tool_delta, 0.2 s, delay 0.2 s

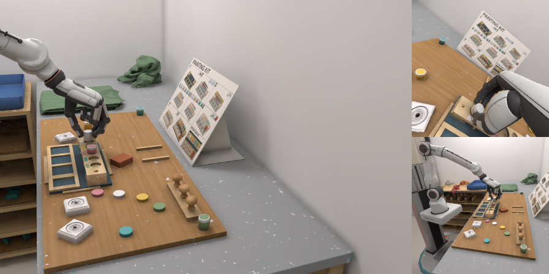R -369 523 1217, 0 100 0, 94 0 35, 22, tips 21 45 176, 33 88 178, 9 89 178, -14 61 80, -31 60 73. Base. Camera 1416, 2 40 92, 100 -4 0

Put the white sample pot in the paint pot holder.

R500500509500500500485t501509497i499495498m500495498r500500500l501500500 B500500500
